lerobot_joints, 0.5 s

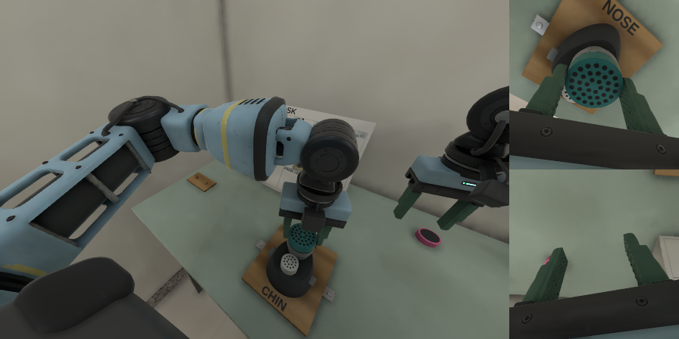R joints 145 30 -105 88 -70 89 49, 558 -158 166, 0 -1 -100, -11 99 -1, 64. L joints 132 21 -90 107 100 -91 99, 447 43 115, -1 1 -100, 23 -97 -1, 58. Torso joints 328. Base. Camera 217 40 443, 71 37 -60, 46 -89 0
{"right_j1.pos": 145.5, "right_j2.pos": 29.8, "right_j3.pos": -104.6, "right_j4.pos": 87.5, "right_j5.pos": -70.1, "right_j6.pos": 88.8, "right_j7.pos": 48.6, "right_grip.pos": 58, "left_j1.pos": 132.1, "left_j2.pos": 21.4, "left_j3.pos": -90.0, "left_j4.pos": 106.6, "left_j5.pos": 99.9, "left_j6.pos": -91.1, "left_j7.pos": 98.7, "left_grip.pos": 53, "t1.pos": 327.7, "forward.pos": 0.0, "left.pos": 0.0, "turn_left.pos": 0.0}

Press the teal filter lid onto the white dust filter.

{"right_j1.pos": 145.4, "right_j2.pos": 29.7, "right_j3.pos": -104.6, "right_j4.pos": 87.2, "right_j5.pos": -70.1, "right_j6.pos": 88.9, "right_j7.pos": 48.4, "right_grip.pos": 58, "left_j1.pos": 130.9, "left_j2.pos": 21.4, "left_j3.pos": -90.8, "left_j4.pos": 106.8, "left_j5.pos": 98.4, "left_j6.pos": -90.3, "left_j7.pos": 98.7, "left_grip.pos": 44, "t1.pos": 327.5, "forward.pos": 0.0, "left.pos": -0.1, "turn_left.pos": 0.0}
